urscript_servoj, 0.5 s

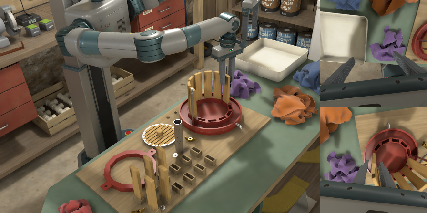R joints 99 8 -95 72 -81 89 94, 678 24 169, 0 0 -100, -50 -87 0, 34. L joints 109 45 -97 84 102 -97 38, 666 341 257, 0 0 -100, 0 -100 0, 128. Torso joints 654. Base. Camera 1143 -1193 967, -46 68 -58, 86 51 -9
servoj([1.7224, 0.1354, -1.6583, 1.2578, -1.4136, 1.5515, 1.6343]) # right
rq_move(187) # right
servoj([1.8949, 0.7887, -1.6974, 1.4581, 1.7838, -1.6980, 0.6691]) # left
rq_move(0) # left
set_torso([0.654])
set_base([0.000, 0.000, 0.0000])

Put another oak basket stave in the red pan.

servoj([1.8360, 0.2846, -1.6049, 1.3428, -1.3388, 1.6654, 1.5336]) # right
servoj([1.8944, 0.7880, -1.6976, 1.4584, 1.7834, -1.6974, 0.6699]) # left
set_base([0.000, 0.000, -0.0001])
